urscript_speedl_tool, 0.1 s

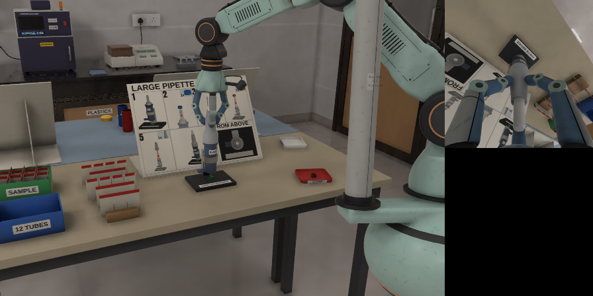R -29 360 1203, -2 100 1, -80 -1 -60, 22, tips 0 -19 145, 17 9 145, -17 10 146. Base. Camera 555, 0 35 94, 100 -1 0

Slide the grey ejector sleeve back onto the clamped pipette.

speedl(in_tool([0.000, 0.000, 0.026, 0.00, 0.00, 0.00]), a=5)
rq_move(242)
set_thumb([0.000, 0.000, 0.000])
set_index([0.005, 0.008, 0.013])
set_middle([0.000, 0.000, 0.000])
set_base([0.000, 0.000, 0.00])
